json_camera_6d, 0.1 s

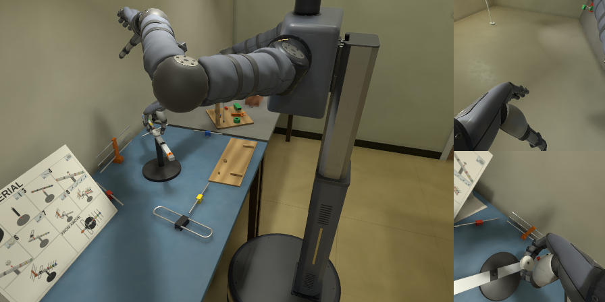R -267 -77 1218, 0 84 54, -97 -14 21, 24, tips 15 26 124, 24 65 126, 6 66 125, -10 42 57, -21 41 52. L -299 -330 952, -71 31 63, -2 88 -47, 96, tips 15 12 123, 21 -106 124, 4 -106 125, -13 -107 122, -28 -104 102. Camera 792, 0 -84 -55
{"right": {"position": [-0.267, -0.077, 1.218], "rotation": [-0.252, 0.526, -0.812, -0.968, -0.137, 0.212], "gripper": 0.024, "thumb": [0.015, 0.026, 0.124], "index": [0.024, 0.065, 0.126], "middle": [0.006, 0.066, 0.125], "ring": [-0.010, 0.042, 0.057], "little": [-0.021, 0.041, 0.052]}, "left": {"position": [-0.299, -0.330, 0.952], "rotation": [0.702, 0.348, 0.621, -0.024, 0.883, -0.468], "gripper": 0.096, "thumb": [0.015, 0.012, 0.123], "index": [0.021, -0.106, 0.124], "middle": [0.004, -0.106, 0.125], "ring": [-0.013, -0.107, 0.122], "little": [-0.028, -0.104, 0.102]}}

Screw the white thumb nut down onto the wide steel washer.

{"right": {"position": [-0.267, -0.078, 1.219], "rotation": [-0.546, 0.462, -0.699, -0.838, -0.300, 0.457], "gripper": 0.026, "thumb": [0.015, 0.026, 0.124], "index": [0.024, 0.067, 0.126], "middle": [0.006, 0.068, 0.125], "ring": [-0.009, 0.040, 0.057], "little": [-0.021, 0.039, 0.053]}, "left": {"position": [-0.300, -0.330, 0.951], "rotation": [0.702, 0.348, 0.621, -0.024, 0.883, -0.468], "gripper": 0.096, "thumb": [0.015, 0.012, 0.123], "index": [0.021, -0.106, 0.124], "middle": [0.004, -0.106, 0.125], "ring": [-0.013, -0.107, 0.122], "little": [-0.028, -0.104, 0.102]}}
